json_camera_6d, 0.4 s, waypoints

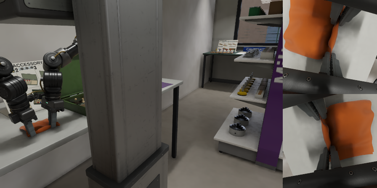R -409 139 836, -11 97 21, -81 -21 55, 6. L -460 163 765, 8 89 45, 81 21 -56, 4. Base. Camera 391, -2 -95 -30
{"right": {"position": [-0.409, 0.139, 0.836], "rotation": [-0.580, 0.105, -0.808, -0.807, -0.208, 0.552], "gripper": 0.006}, "left": {"position": [-0.460, 0.163, 0.765], "rotation": [0.588, -0.402, 0.702, 0.805, 0.207, -0.556], "gripper": 0.004}, "base": [0.000, 0.000, 0.000]}

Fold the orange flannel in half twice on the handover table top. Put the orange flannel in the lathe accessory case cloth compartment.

{"right": {"position": [-0.414, 0.125, 0.831], "rotation": [-0.579, 0.106, -0.808, -0.808, -0.212, 0.550], "gripper": 0.007}, "left": {"position": [-0.466, 0.149, 0.761], "rotation": [0.589, -0.400, 0.702, 0.805, 0.214, -0.553], "gripper": 0.001}, "base": [0.000, 0.000, 0.000]}
